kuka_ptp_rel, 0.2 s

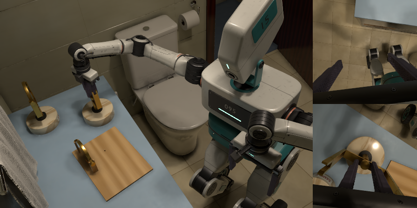R joints 105 86 -83 79 -93 111 -14, 364 -607 894, 0 0 -100, -10 100 0, 36. L joints 148 49 -110 117 -46 97 -116, 312 204 1004, 0 0 -100, 0 -100 0, 128. Torso joints 207. Base. Camera 838 450 1928, -43 -55 -72, -71 70 -11

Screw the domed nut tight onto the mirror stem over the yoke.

R: PTP_REL {A1 -1.26, A2 0.04, A3 1.27, A4 0.09, A5 -0.14, A6 -0.02, A7 -25.42}
